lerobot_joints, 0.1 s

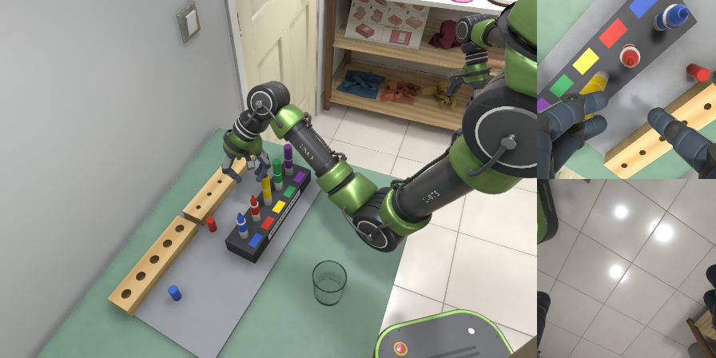R joints -3 55 20 2 -115 3, 660 -186 82, 0 0 -100, 100 0 0, 126, tips 0 -75 146, 12 74 147, -12 74 147. L joints 34 16 106 -32 -95 -136, 453 544 188, 0 0 -100, 1 100 0, 33, tips 0 27 146, 12 -23 147, -12 -24 147. Torso joints 674. Base. Camera -204 572 935, 64 -8 -76, -20 -98 -8
{"right_j1.pos": -3.0, "right_j2.pos": 54.8, "right_j3.pos": 20.3, "right_j4.pos": 2.1, "right_j5.pos": -115.1, "right_j6.pos": 3.2, "right_grip.pos": 100, "right_thumb_x.pos": 0.0, "right_thumb_y.pos": -74.8, "right_thumb_z.pos": 145.6, "right_index_x.pos": 11.5, "right_index_y.pos": 73.6, "right_index_z.pos": 146.7, "right_middle_x.pos": -11.5, "right_middle_y.pos": 73.6, "right_middle_z.pos": 146.7, "left_j1.pos": 34.4, "left_j2.pos": 15.6, "left_j3.pos": 106.1, "left_j4.pos": -31.7, "left_j5.pos": -95.3, "left_j6.pos": -135.7, "left_grip.pos": 26, "left_thumb_x.pos": 0.0, "left_thumb_y.pos": 26.7, "left_thumb_z.pos": 145.8, "left_index_x.pos": 11.5, "left_index_y.pos": -23.5, "left_index_z.pos": 146.8, "left_middle_x.pos": -11.5, "left_middle_y.pos": -23.6, "left_middle_z.pos": 146.9, "t1.pos": 674.3, "forward.pos": 0.0, "left.pos": 0.0, "turn_left.pos": 0.0}

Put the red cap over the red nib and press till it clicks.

{"right_j1.pos": -3.0, "right_j2.pos": 54.9, "right_j3.pos": 20.1, "right_j4.pos": 2.1, "right_j5.pos": -114.9, "right_j6.pos": 3.2, "right_grip.pos": 100, "right_thumb_x.pos": 0.0, "right_thumb_y.pos": -74.8, "right_thumb_z.pos": 145.6, "right_index_x.pos": 11.5, "right_index_y.pos": 73.6, "right_index_z.pos": 146.8, "right_middle_x.pos": -11.5, "right_middle_y.pos": 73.6, "right_middle_z.pos": 146.8, "left_j1.pos": 40.5, "left_j2.pos": 18.6, "left_j3.pos": 97.0, "left_j4.pos": -29.3, "left_j5.pos": -87.4, "left_j6.pos": -136.3, "left_grip.pos": 24, "left_thumb_x.pos": 0.0, "left_thumb_y.pos": 24.2, "left_thumb_z.pos": 145.8, "left_index_x.pos": 11.5, "left_index_y.pos": -23.0, "left_index_z.pos": 146.8, "left_middle_x.pos": -11.5, "left_middle_y.pos": -23.9, "left_middle_z.pos": 146.9, "t1.pos": 674.4, "forward.pos": 0.0, "left.pos": -0.1, "turn_left.pos": 0.0}
